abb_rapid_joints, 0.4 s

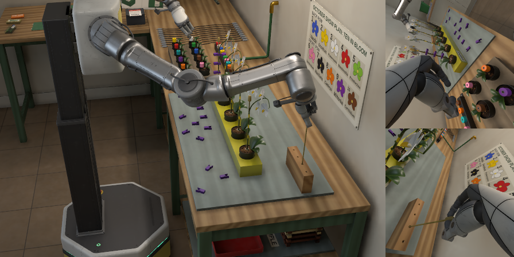R joints 52 59 -13 53 89 -87 -88, 728 -571 268, 33 -9 -94, 26 97 0, 0, tips 18 39 122, 19 62 124, 7 47 78, -11 44 69. L joints 22 109 -47 138 103 -15 -66, 462 377 221, 50 4 -87, -8 100 0, 13, tips 16 -30 123, 18 -71 124, 7 -47 80, -11 -44 71. Torso joints 813. Base. Camera 133 -1901 1163, 12 83 -54, 99 -16 -2
T_ROB_R: MoveAbsJ [51.8,58.7,-12.6,52.8,89.4,-87.3,-87.8], vmax, fine, tool0;
T_ROB_R: g_MoveTo 0.0;
T_ROB_R: Set_thumb [17.7,39.0,122.3];
T_ROB_R: Set_index [19.3,62.2,123.7];
T_ROB_R: Set_middle [6.7,46.9,78.1];
T_ROB_R: Set_ring [-10.7,43.6,69.2];
T_ROB_L: MoveAbsJ [22.2,108.9,-47.0,138.5,103.0,-14.5,-66.4], vmax, fine, tool0;
T_ROB_L: g_MoveTo 12.8;
T_ROB_L: Set_thumb [16.2,-29.8,122.5];
T_ROB_L: Set_index [18.2,-70.9,123.9];
T_ROB_L: Set_middle [7.1,-46.7,80.2];
T_ROB_L: Set_ring [-10.7,-43.6,71.1];
Set_torso [812.7];
Set_base [0.0,0.0,0.0];

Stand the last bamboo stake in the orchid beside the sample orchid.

T_ROB_R: MoveAbsJ [56.5,60.6,-12.4,53.0,89.5,-91.4,-84.6], vmax, fine, tool0;
T_ROB_R: Set_thumb [18.8,53.3,116.9];
T_ROB_R: Set_index [21.6,49.0,117.4];
T_ROB_R: Set_middle [6.7,46.9,73.8];
T_ROB_R: Set_ring [-10.7,43.6,65.4];
T_ROB_L: MoveAbsJ [22.2,108.9,-47.0,138.5,103.0,-14.5,-66.3], vmax, fine, tool0;
T_ROB_L: g_MoveTo 12.4;
T_ROB_L: Set_thumb [16.3,-29.7,122.5];
T_ROB_L: Set_middle [7.1,-46.3,79.8];
T_ROB_L: Set_ring [-10.7,-43.7,71.1];
Set_base [0.0,0.1,0.0];
